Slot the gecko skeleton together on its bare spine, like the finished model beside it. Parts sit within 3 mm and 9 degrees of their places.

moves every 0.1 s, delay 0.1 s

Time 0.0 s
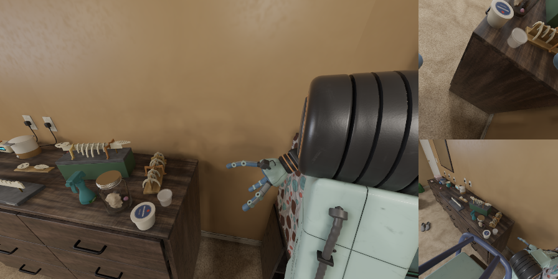C529 R527597347423564505506499600142t500418647i571541647m429541647e533514282 E458529

hold
E510501
E534505
E567510
E599514
E620517
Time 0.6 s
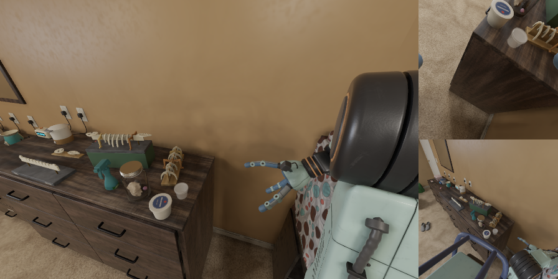C531 R547597341425564518523499597142t500418647i571541647m429541647e542513276 E468531

E626518
E617517
E590513
E554508
hold
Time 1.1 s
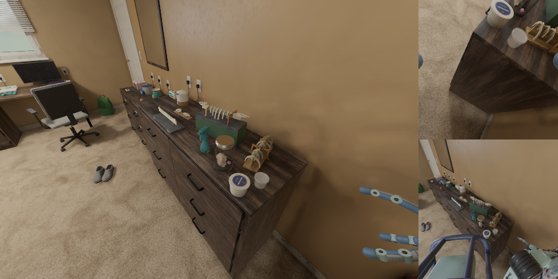C535 R602595294448564557574499568142t500418647i571541647m429541647e561511243 E502536

hold
hold
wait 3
E500503
E500521
E500551
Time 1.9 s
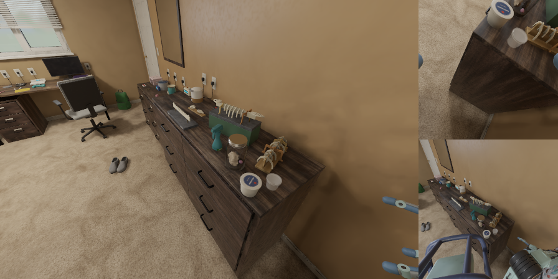C536 R605595288452564560577499563142t500418647i571541647m429541647e562511240 E505536

E500583
E500602
E500602
E500581
hold
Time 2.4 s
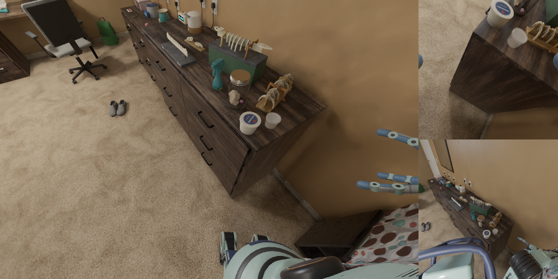C559 R605587294452564560577499564142t500418647i571541647m429541647e562504245 E505559

hold
hold
hold
hold
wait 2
R500498500
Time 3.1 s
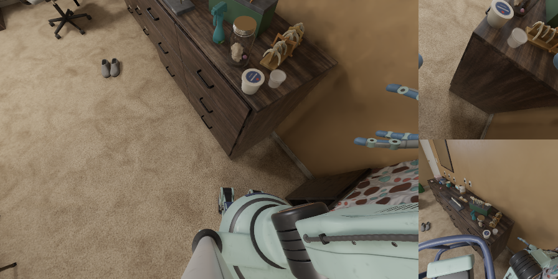C569 R605585297452564560577499564142t500418647i571541647m429541647e562501249 E505569

R500491501e500491499
R500483501501500500500e502481499
R500479502e503474498
R500482502e504476498
R500488500499500500500e503483498
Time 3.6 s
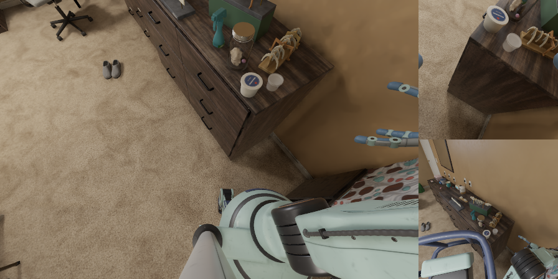C569 R605584298452563561577498563142t500418647i571541647m429541647e562502249 E505569

R500497498
R500501497499500500500
hold
hold
hold
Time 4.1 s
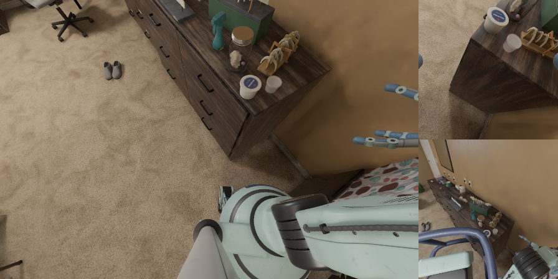C569 R605586298452564560577499563142t500418647i571541647m429541647e563500249 E505569

hold
B504503505
B510508513
B516514522
B522520530
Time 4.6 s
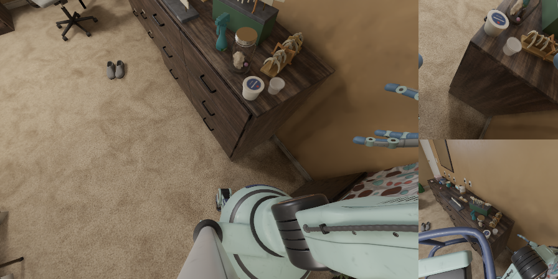C568 R605586298452564560577499563142t500418647i571541647m429541647e563501248 E505569

B527525537
B532529543
B536532549
B538535553
B540537556
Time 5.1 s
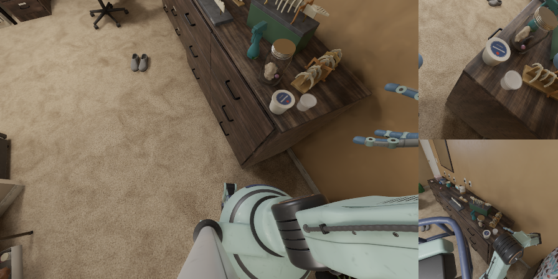C569 R605586298452564560577499563142t500418647i571541647m429541647e564501246 E505569

B541539558
B541539558
B540538557
B539536554
B536533550
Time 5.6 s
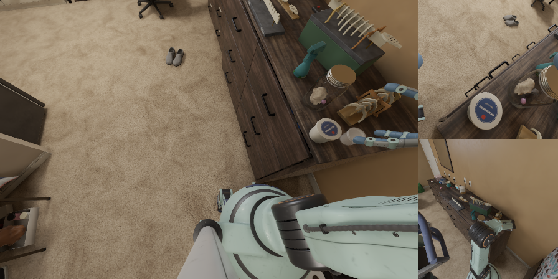C569 R605586298452564560577499563142t500418647i571541647m429541647e565500245 E505569

B533530545
B528526538
B523521532
B517516525
B511510516
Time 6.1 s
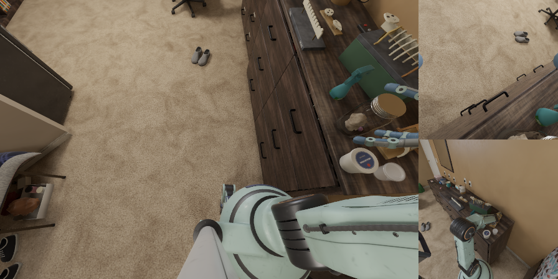C569 R605586298452564560577499563142t500418647i571541647m429541647e564500247 E505569

B505504507
hold
hold
hold
hold
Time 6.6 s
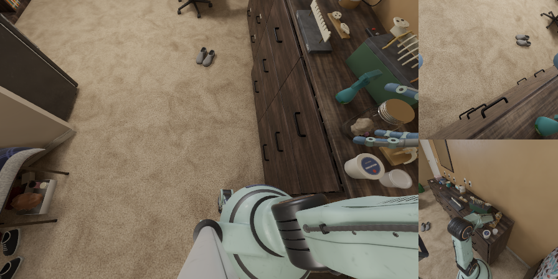C569 R605586298452564560577499563142t500418647i571541647m429541647e563500249 E505569

E499500
E488495
E464483
E432467
E399452
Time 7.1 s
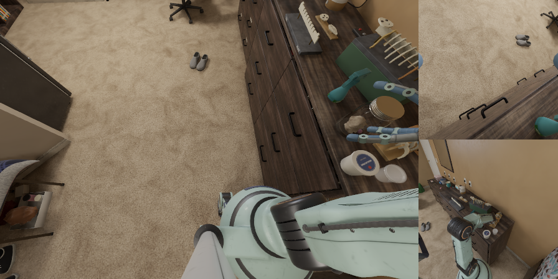C566 R600586306447564556572499570142t500418647i571541647m429541647e562501253 E500567

E372440
E356432
E351429
E359433
E377442
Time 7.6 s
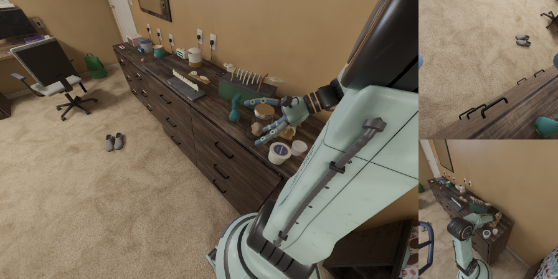C547 R531591350423564508510499600142t500418647i571541647m429541647e536506285 E460547

E405455
E440471
hold
hold
hold
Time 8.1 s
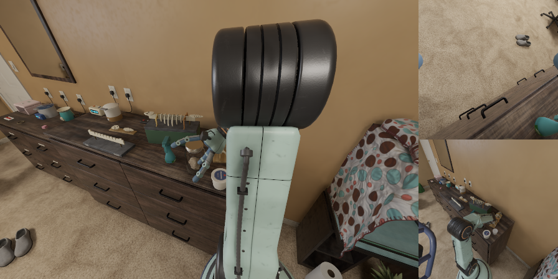C536 R481595351427564477469499595142t500418647i571541647m429541647e511510294 E436536

hold
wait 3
B503500500
B510500500
B520500500
B529500500
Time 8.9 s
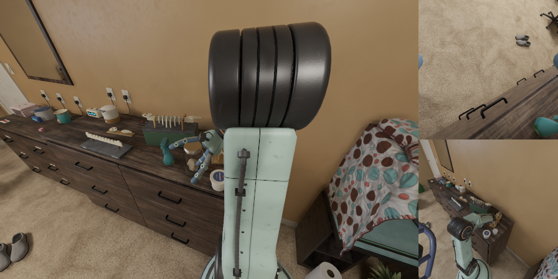C536 R479595351427564476469499595142t500418647i571541647m429541647e510510294 E436536

B538500500
B545501499
B552501499
B557501500
B562501500
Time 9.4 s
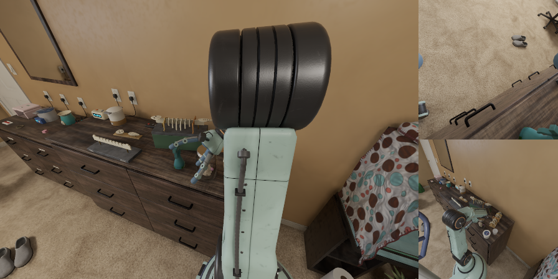C536 R480595351427564477469499595142t500418647i571541647m429541647e507510296 E436536

B565501499
B569501499
B569501500
B569501500
B569501500
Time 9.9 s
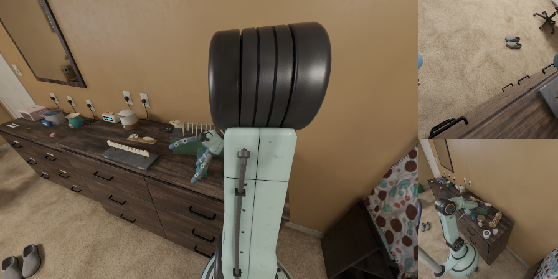C536 R480595351427564476469499595142t500418647i571541647m429541647e511510294 E436536

B567501499
B564501499
B558501500
B552501500
B547500500
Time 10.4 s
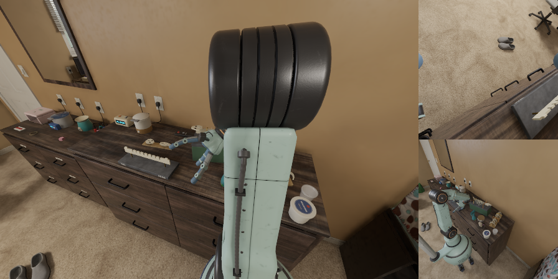C536 R480596351427564476469499595142t500418647i571541647m429541647e512510293 E436536

B539500500
B532501500
B523501499
B515500499
hold
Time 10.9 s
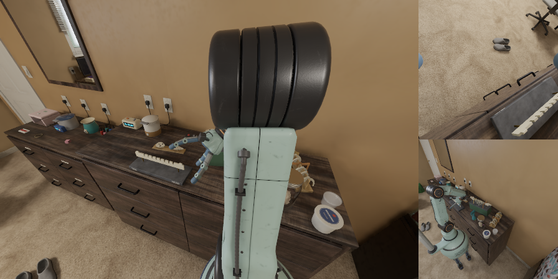C536 R480596351427564476469499595142t500418647i571541647m429541647e512510293 E436536

hold
hold
hold
hold
hold
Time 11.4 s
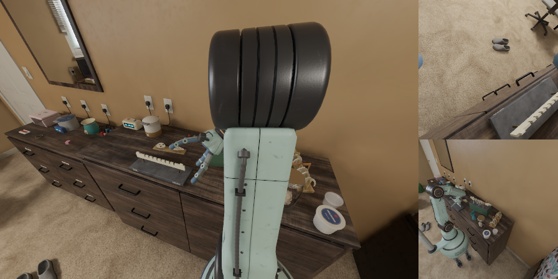C536 R480595351427564476469499595142t500418647i571541647m429541647e511510294 E436536

hold
hold
hold
hold
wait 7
R511496508498503496500t500512500i490494500m510494500
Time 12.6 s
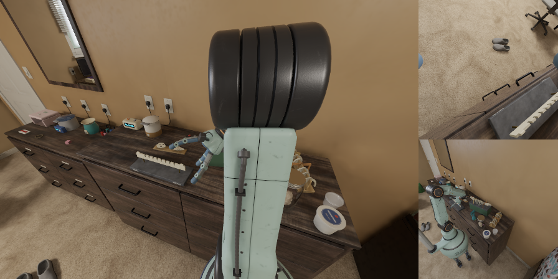C536 R480595351427564476469499595142t500418647i571541647m429541647e511510294 E436536

R523493516495506492500
R532492522493508490500t500510499i491495499m509495499
R535492524493509489500t500507499i491495499m509495499
R537493525493511488500t500506500i490495500m510495500
R536495524494511488500t500506500i490494500m510494500
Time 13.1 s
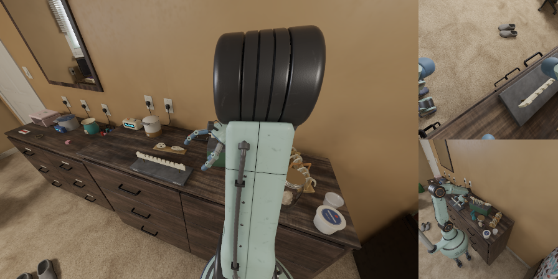C536 R492592359434572478480511597119t500432646i558534647m442534647e513511298 E436536

R536497524494511488500t500506500i489494500m511494500
R536499524494512488500t500507500i490494500m510494500
R536500523494512488500t500508500i490494500m510494500
R535500522495512489500t500508500i490494496m510494496
R536500522496513489500t500509500i490494492m510494492
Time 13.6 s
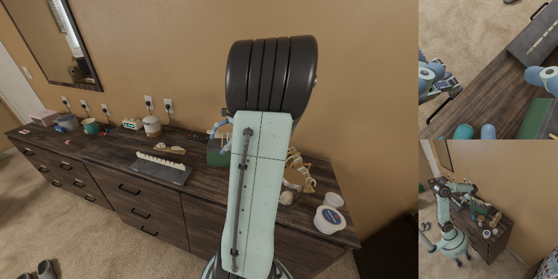C536 R513591372446582482506525597088t500443647i543525647m457525647e518513307 E436536

R536500521496513488500t500509500i488493487m512493487
R536500521496513488500t500511497i490494490m510494490
R536500520497513489500t500512492i490494494m510494494
R536500519497513490500t500512489i491495498m509495498
R535500519497514489500t500512489i490494499m510494499
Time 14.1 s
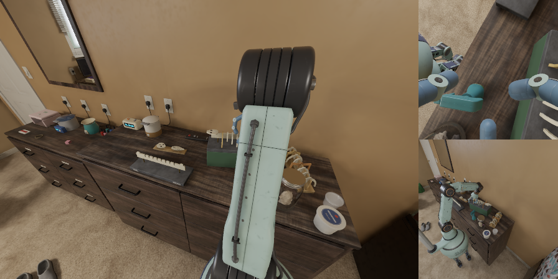C536 R533591384460591487534528590051t500459643i526515633m474515633e524517315 E436536

R535500519498514489500t500510494i495497500m505497500
R535500519499514489500t500507497i495497500m505497500
R536501518499514490500t500506499
R535501518499514490500t500505500
R535500517499514490500t500504500
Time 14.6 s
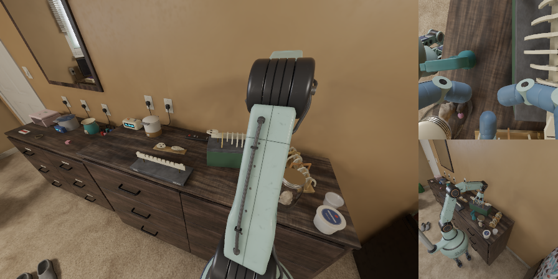C536 R553591394475596491561523576026t500474633i516509633m484509633e530522323 E436536

R535500517499515490500t500503499i498499498m502499498
R535501516500515490500t500508496i491495494m509495494
R536502516500514490500t500503499i497498498m503498498
R536503516500513491500t500507497i492496495m508496495
R537506516501513491500t500500502i505503503m495503503
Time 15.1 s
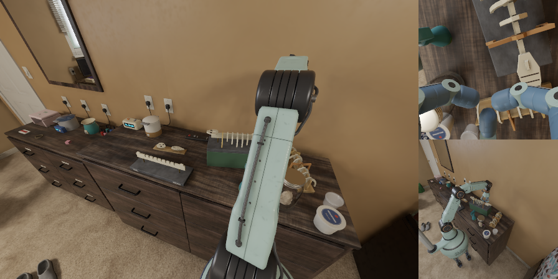C536 R573591404491599494583511555011t500482630i510506629m490506629e538528331 E436536

R533508513502514491500
R529508511503514491500
R527509510503514491500
R529511511502515491500
R530512512503515491500
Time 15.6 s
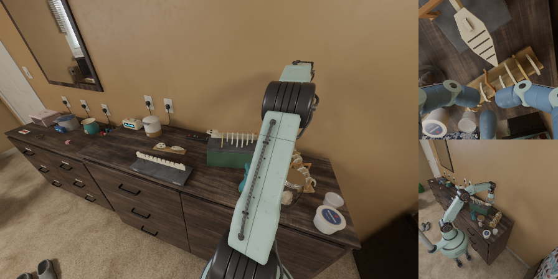C536 R591595411505600498595496532018t500482632i514508632m486508632e544535337 E436536

R530513512503515491500
R527514510503514491500
R524515509502514491500
R521516508502513491500
R519519507502512493500
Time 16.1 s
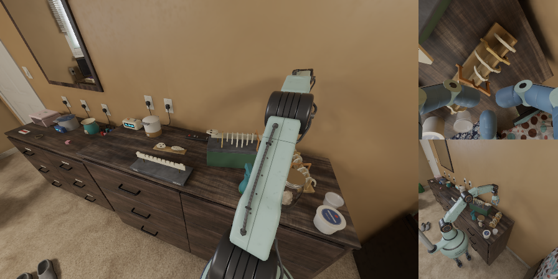C536 R606602417520598498598480504019t500482632i515509632m485509632e549544343 E436536

R518528507502507496500
R518539506501502498500
R512544504
R505545502
R500539500
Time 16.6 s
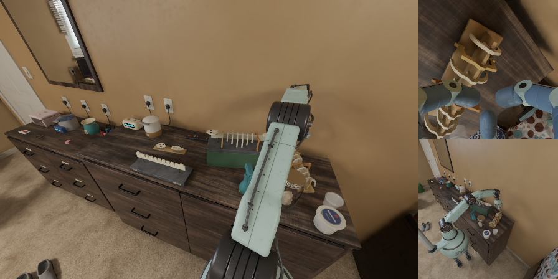C536 R616622420527596498596473492019t500482632i515509632m485509632e554553348 E436536

R499533499
R500519499
R500506500
hold
hold
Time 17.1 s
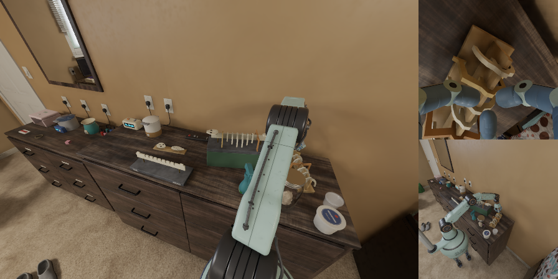C536 R616633420527596498596473492019t500482632i515509632m485509632e554555349 E436536

hold
R503506497
R505513494t500505501i496498501m504498501
R504516495
R501514498t500505500i496497500m504498500
R500508500t500505500i495497500m505497500
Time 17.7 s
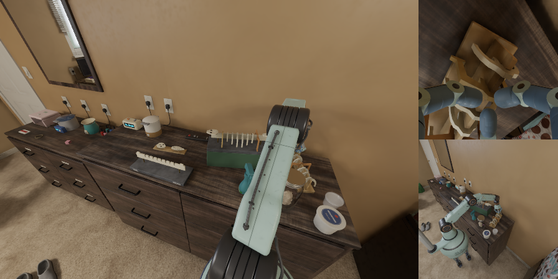C536 R617637418527596498596473492013t500486633i512507633m488507633e555555349 E436536

Rt500505500i495497500m505497500
R500501500t500505500
Rt500501498i497498497m503498497
Rt500503496i493496493m507496493
Rt500506495i489494490m511494490
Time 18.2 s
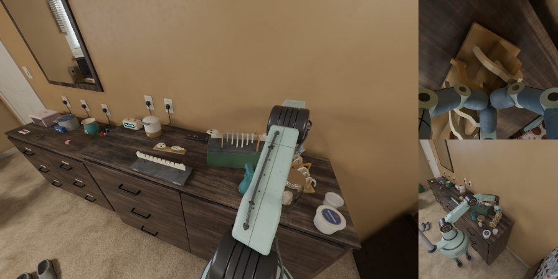C536 R617639418527596498596473492005t500491632i510505633m490505634e555556350 E436536

R500500500i488494491m512494491
R500491500t500505498i488495491
R500482500t500502499
R500475500t500503497i488497491m512497491
R500470499
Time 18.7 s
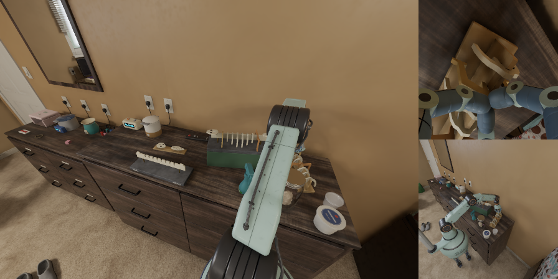C536 R617635418527596498596473492002t500494630i510503632m490503632e555555349 E436536

R499461496t500503498
R497454491i488497492m512498492
R491454480500498500500
R485459470500496500500
R476466468499496500500
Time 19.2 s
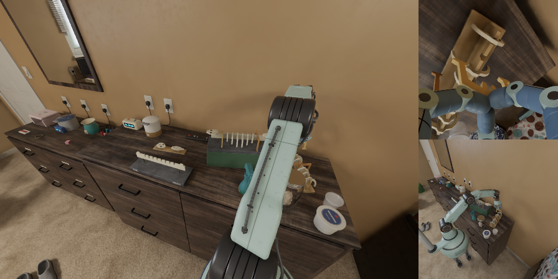C536 R614612412527596499596473495002t500494630i510503632m490503632e549539339 E436536

R467471471499496501500
R461477477499494501500
R456481481499490501500
R453485484499486502500
R450486487498485502500
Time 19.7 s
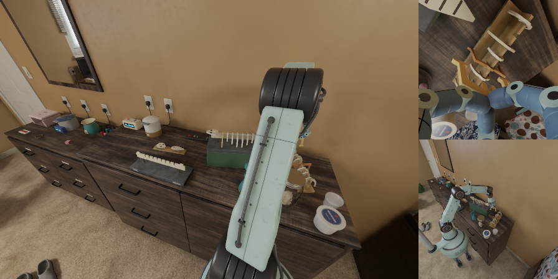C536 R595599398527596502596473508002t500494630i510503632m490503632e533522323 E436536

R448488490498486502500m513498492
R448490492499487501500
R447491492499488501500
R447491492499488502500
R448491492499488502500
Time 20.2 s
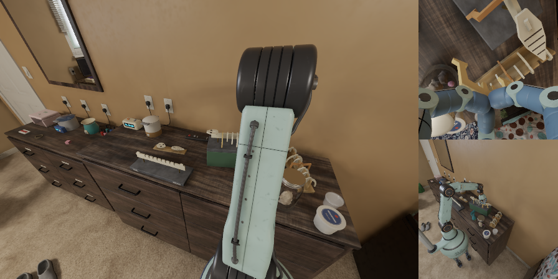C536 R569594394525597507592474531002t500494630i510503632m490503632e521515312 E436536

R448491493499489502500
R447493494499488502500
R446496495499487502500
R447499495499488501500
R447502496499488501500
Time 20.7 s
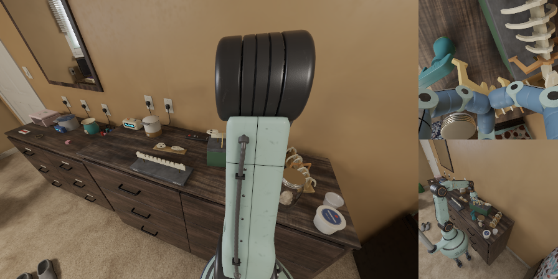C536 R540590390521597511583477551002t500494630i510503632m490503632e512512300 E436536

R446505498499488502500
R446508499499488502500
R448510501499489502500
R448513502499490502500
R448516503499490501500
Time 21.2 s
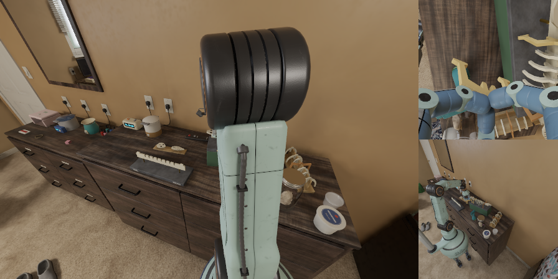C536 R511593389517598513570479568002t500494630i510503632m490503632e508511297 E436536

R449519504499489501500
R450520505499489502500
R451521505500489502500
R451521505500489502500
R450521505499489502500
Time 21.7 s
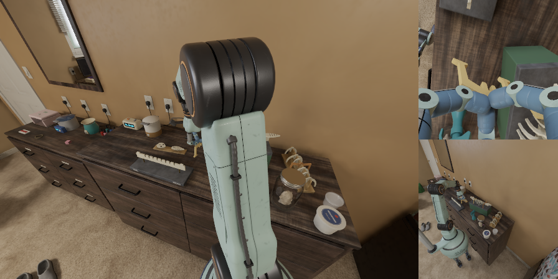C536 R484603391513598514555481581002t500494630i510503632m490503632e501514304 E436536

R451521505499489502500
R453523505500489501500
R460526504500491501500
R468530503500493502500i489496492m511496492
R480532502500496502500
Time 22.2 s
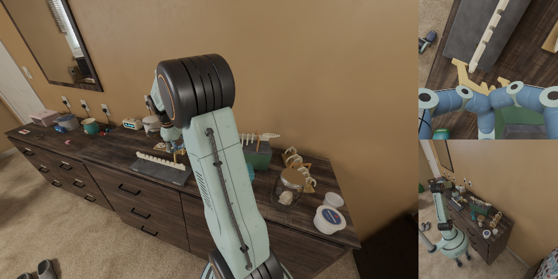C536 R458615393509598515538482591002t500494630i510503632m490503632e491520314 E436536

R491530501500498501500
R497518500
hold
hold
hold
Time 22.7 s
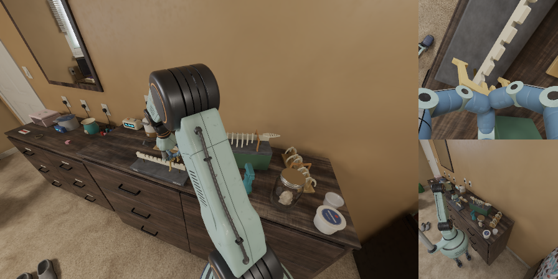C536 R452627394507599516535483592002t500494630i510503632m490503632e487524319 E436536

R500503499501500499500
R500507499502500499500
R499508498503500499500
R500507498503501499500
R500506499
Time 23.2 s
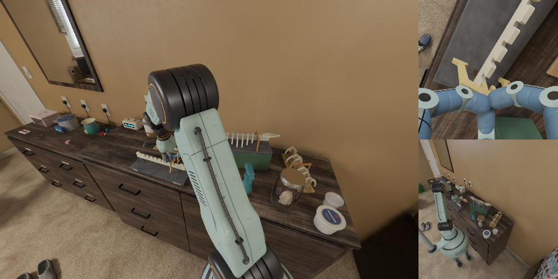C536 R452629394508598518535480592002t500494630i510503632m490503632e486524319 E436536

R500507499501500500500
R500509500
R500510500
R500510500
R500511500
